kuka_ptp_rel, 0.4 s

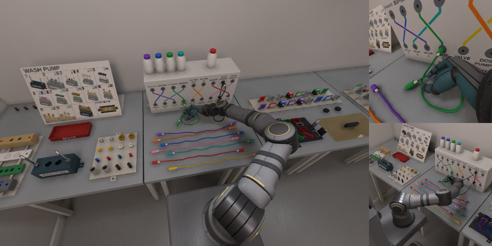R joints 57 78 62 85 -1 33 -22, 571 41 33, -18 78 -59, 98 17 -7, 11, tips 12 22 104, 13 55 106, 6 37 62. Torso joints 569. Base. Head -10 51. Camera 15 145 676, 62 -11 -78, -17 -98 0

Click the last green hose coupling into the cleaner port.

PTP_REL {A1 1.86, A2 -5.78, A3 0.99, A4 2.95, A5 -0.62, A6 1.44, A7 0.67}
GRIP(11.3)
